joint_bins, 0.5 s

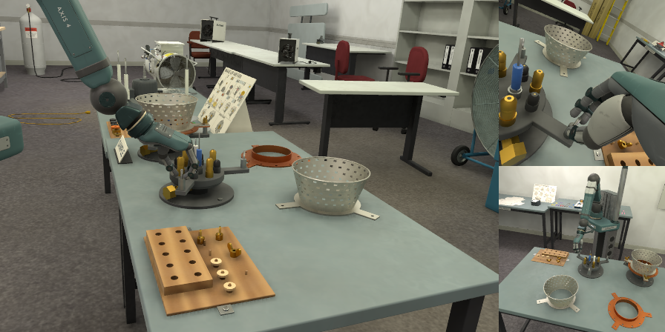R joints -42 30 125 -22 24, 440 376 102, -2 31 -95, 92 38 10, 13, tips 15 32 124, 24 59 125, 5 60 125. Torso joints 640. Base. Camera 1054 -402 459, -46 83 -32, 86 50 5

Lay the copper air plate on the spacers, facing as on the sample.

136 102 90 205 79 35 128 129 128 128 129 128 129 129 128 128 128 128 128
